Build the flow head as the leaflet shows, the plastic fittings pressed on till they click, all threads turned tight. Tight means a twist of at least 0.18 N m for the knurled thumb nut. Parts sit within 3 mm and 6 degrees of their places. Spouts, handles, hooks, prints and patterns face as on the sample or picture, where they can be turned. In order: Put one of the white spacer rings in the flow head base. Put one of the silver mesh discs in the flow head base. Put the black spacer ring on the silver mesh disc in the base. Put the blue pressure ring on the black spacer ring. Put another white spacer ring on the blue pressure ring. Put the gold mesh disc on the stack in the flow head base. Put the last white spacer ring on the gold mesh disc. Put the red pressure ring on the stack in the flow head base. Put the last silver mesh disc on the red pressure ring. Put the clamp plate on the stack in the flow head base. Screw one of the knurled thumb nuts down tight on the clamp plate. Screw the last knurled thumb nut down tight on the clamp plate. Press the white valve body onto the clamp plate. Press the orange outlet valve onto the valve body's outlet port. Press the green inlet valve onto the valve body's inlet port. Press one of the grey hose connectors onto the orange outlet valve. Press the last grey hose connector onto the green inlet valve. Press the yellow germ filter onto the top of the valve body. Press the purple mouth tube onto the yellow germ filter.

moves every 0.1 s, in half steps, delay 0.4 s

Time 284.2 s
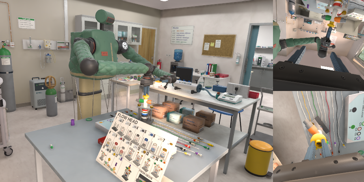C513 R522601644500600500431500428020e421538568 L551579697429499430570500429080e549575856

R496508501
R496500501500500500516
R496498501
hold
hold
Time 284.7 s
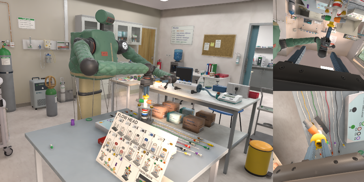C513 R522601644500600500431500428020e421539568 L551580697429499429571500429080e550575855

R496494501
R496480499
R494462499500500500520
R485444493
R470438486500504500500
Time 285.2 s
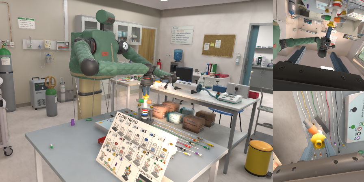C513 R522601644500600500431500428036e421538568 L552580697429499429571500429080e549574856

R435466466500508500500
R402506449500508500500
R385530440502508500500
R385538442502508500500e376508477
R385544442500508500500e371506482
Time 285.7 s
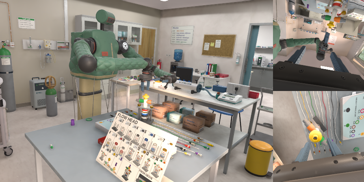C513 R518590642500600499430499429056e418533566 L551579697429499430570500429080e549574856

R390542443500508500500e376504491
R388544443500508500500e372502499
R387544443500508500500
R388542443500508500500
R385542440500508502500
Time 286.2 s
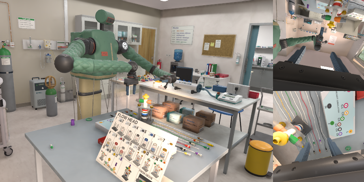C513 R491598628500600500425500434056e385534559 L551579697429500429571500429080e549574856

R386542446500508502500
R385544450500508500500
R382546458500508500500
R380546466500508500500
R380544478498508500500
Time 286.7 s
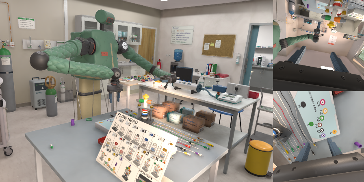C513 R461610613500600500420500440056e347532562 L551579697429500429571500429080e549575856

R378546488498508500500
R380546498500508500500
R377546506500508502500
R379546516500508502500
R382546525500508500500
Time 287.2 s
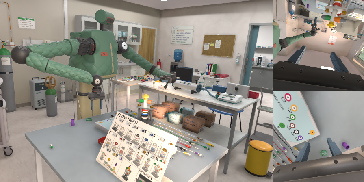C513 R425624602500600500415500447056e313526573 L551579697429500429571500429080e549575856

R395540528500506500500
R412532525500506500500
R435522521e473484524 Le501506492
R459514515500502500500
R480506507
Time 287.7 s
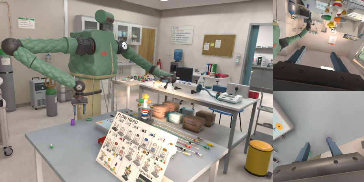C513 R393637606500600500412500453056e290515587 L551579697429500429571500429080e550575856

hold
hold
hold
hold
hold
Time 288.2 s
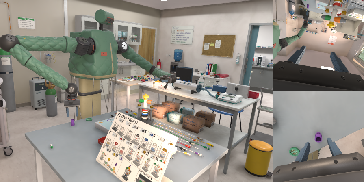C513 R381642609500600500411500455056e283509593 L551579697429500429571500429080e549575855

R499498504
R501498504
hold
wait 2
R498510502500500500489
R497524504
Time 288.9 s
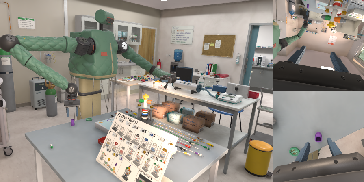C513 R381642609500600500411500455056e283509593 L551579697429500430570500429080e549575855

R499538504
R500546502
R500544500
R500538502
R498528502
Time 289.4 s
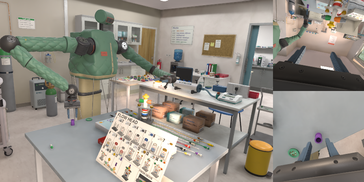C513 R381646610500600500411500455045e284511592 L551579697429500429571500429080e549575855

R499518504
hold
R498500502
hold
R500498502500502500469
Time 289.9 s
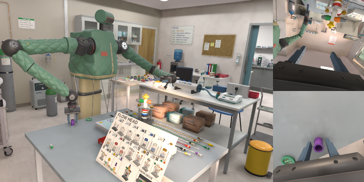C513 R381657609500600500411500455045e290517587 L551579697429500430570500429080e550575855

hold
hold
hold
hold
hold
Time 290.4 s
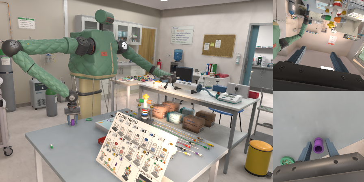C513 R381657610500600500410500456044e291517587 L551579697429500429571500429080e549575855

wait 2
R500482502
R502464500
R511444498500498500500
R529432495
R560430485500496500500
R590436476500492500500
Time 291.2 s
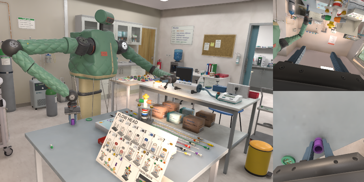C513 R381655609500600500410500456027e290517587 L551579697429500430570500429080e549575855

R607442471500490500500
R613444472500492500500
R611444480498494500500
R612442490498492500500e587534449
R609444504500492500500
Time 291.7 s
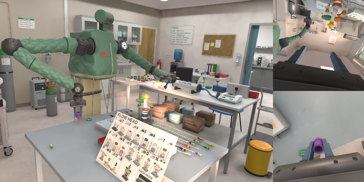C513 R396638605500600500412500452027e290515587 L551579697429500429571500429080e549575855

R614444513500492500500
R615448525500492500500
R614448533498492500500
R610450543500492498500e626522458
R609450548500492498500
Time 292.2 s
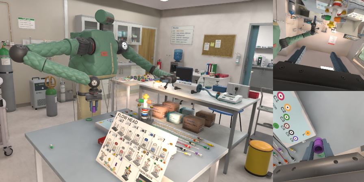C513 R424625601500600500416500446027e309524575 L551579697429500430570500429080e549575856

R604452554500492500500
R603454558500492500500
R603454558500494500500
R603454560500494500500e643504488
R602454555500492498500
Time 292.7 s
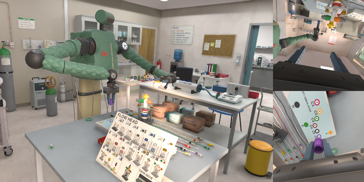C513 R457611611500600500421500439027e340531563 L551580697429500430570500429080e549575856

R602454555500492498500
R601452557500494500500
R599454557500492500500
R600454555500492498500
R596460552500492498500
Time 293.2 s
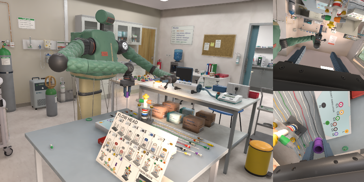C513 R486599626500600500425500434027e376533559 L551580697429499430570500429080e549575856

R585470548500494498500
R570482539500494498500e586494528
R539504521
R511522506
R494520499
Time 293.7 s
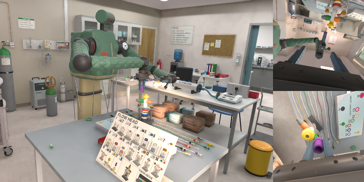C513 R512589640499600500429499429027e411532564 L551580697429499430570500429080e549575856

hold
R496498499
hold
hold
hold
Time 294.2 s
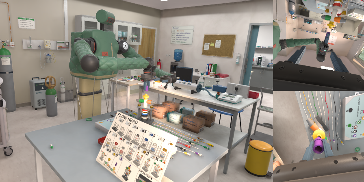C513 R522590645500600500431500427027e422533567 L551579697429500430570500429080e549575856

R494498497
hold
hold
hold
hold
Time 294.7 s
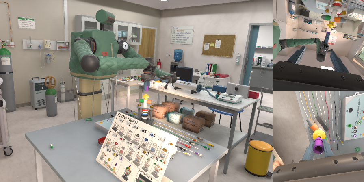C513 R522590645500600500431500427027e422533567 L552580697429499429571500429080e549575856

hold
R496508499
R496518499
R496520499
R496516499
R498514500
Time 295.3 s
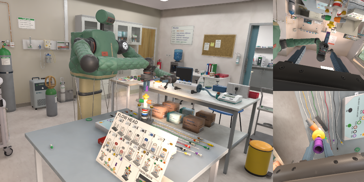C513 R521590645500600500431500428027e422533567 L551580697429499430570500429080e549575856

R498512502
R498510502
R496510501
R496506499
hold
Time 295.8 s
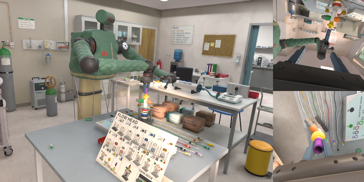C513 R521596644500600500431500428027e421535567 L551580697429499430570500429080e549575856

hold
hold
R496502501
R496506501
R498508500
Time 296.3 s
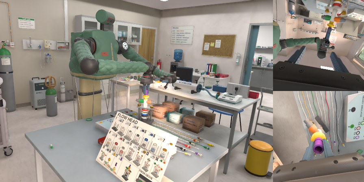C513 R521598645500600500431500428027e421537568 L551580697429499430570500429080e549575856

R496508499
R496512499
R496516499
R496522499
R496526499
R496530499
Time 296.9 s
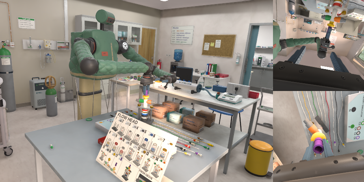C513 R521599645500600500431500428027e421537568 L551579697429499430570500429080e549575856

R496534499
hold
hold
R496524501
R496516501
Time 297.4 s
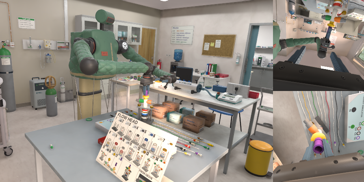C513 R521600645500600500431500427027e421537568 L551579697429499430570500429080e549575856

R496508501
R496500501500500500516
R496498501
hold
hold
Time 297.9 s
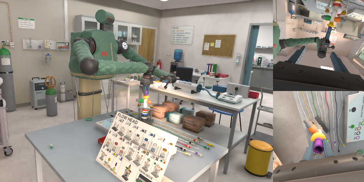C513 R522600645500600500431500427027e421538568 L551580697429499430570500429080e549575855

R494492501
R496480499
R498464500
R498440500
R498420500500500500537
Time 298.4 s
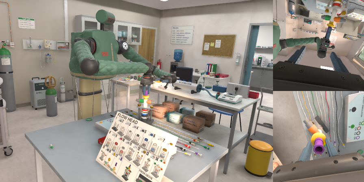C513 R522600645500600500431500427043e421537568 L552579697429499429571500429080e549575856

R496412499
R496414501
R496430499
R496450499
R496476499
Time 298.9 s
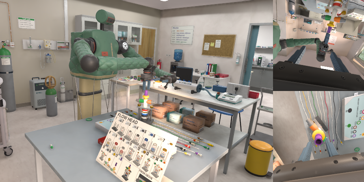C513 R522587645500600500431500427043e422531567 L551579697429499430570500429080e549575856

hold
hold
hold
hold
hold
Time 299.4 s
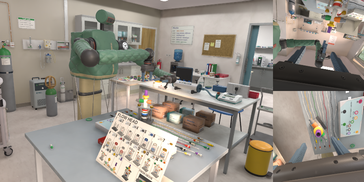C513 R521572645500600500431500427080e422524566 L551579697429499430570500429080e549575856

hold
hold
hold
hold
hold
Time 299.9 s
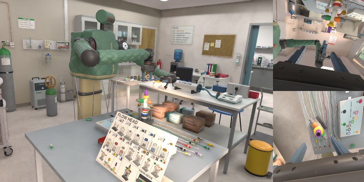C513 R521572645500600500431500427080e423524566 L551579697429499430570500429080e549575856

hold
hold
hold
hold
hold
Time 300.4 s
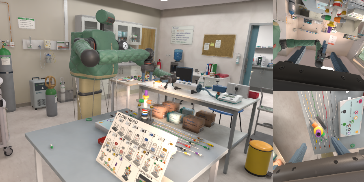C513 R521572645500600500431500427080e423524566 L551579697429499430570500429080e549575856

done
